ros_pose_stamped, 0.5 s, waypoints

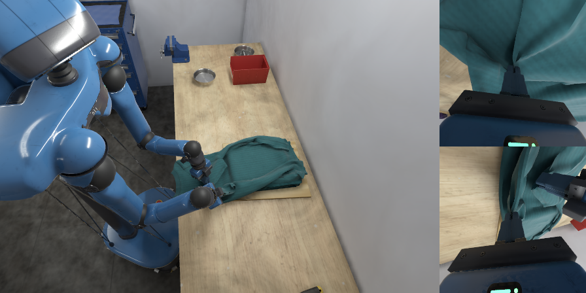R 460 -175 995, 36 39 -85, -33 90 28, 4. L 420 -71 923, 23 -24 -94, 73 68 0, 2. Base. Camera 373 -624 1991, 11 57 -81, 99 -14 3
right_pose: {position: {x: 0.4602, y: -0.1754, z: 0.9945}, orientation: {x: -0.134, y: 0.952, z: 0.175, w: 0.212}}
right_gripper: {position: 0.0038}
left_pose: {position: {x: 0.4198, y: -0.0707, z: 0.9235}, orientation: {x: 0.393, y: 0.904, z: -0.066, w: 0.154}}
left_gripper: {position: 0.0024}
base: {forward: 0.0000, left: 0.0000, turn_left: 0.000}

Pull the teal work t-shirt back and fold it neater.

right_pose: {position: {x: 0.4603, y: -0.1753, z: 0.9949}, orientation: {x: -0.134, y: 0.952, z: 0.176, w: 0.212}}
right_gripper: {position: 0.0052}
left_pose: {position: {x: 0.4175, y: -0.0722, z: 0.9165}, orientation: {x: 0.394, y: 0.904, z: -0.067, w: 0.153}}
left_gripper: {position: 0.0011}
base: {forward: 0.0001, left: 0.0000, turn_left: 0.000}
